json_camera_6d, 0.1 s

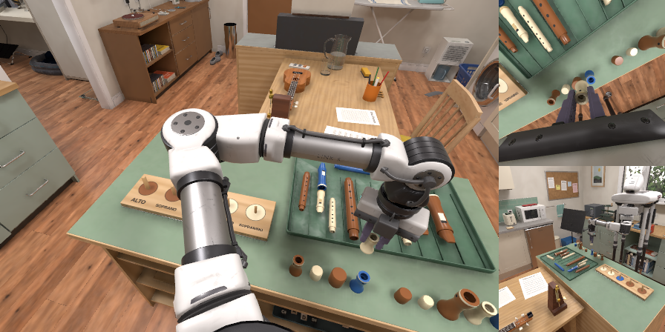R 265 158 527, 1 72 69, 84 37 -40, 21. Base. Camera 656, 0 -73 -69
{"arm": {"position": [0.265, 0.158, 0.527], "rotation": [0.544, -0.582, 0.605, 0.839, 0.371, -0.398], "gripper": 0.021}, "base": [0.000, 0.000, 0.000]}

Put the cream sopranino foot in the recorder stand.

{"arm": {"position": [0.246, 0.145, 0.533], "rotation": [0.317, -0.655, 0.686, 0.949, 0.218, -0.229], "gripper": 0.000}, "base": [0.000, 0.000, 0.000]}
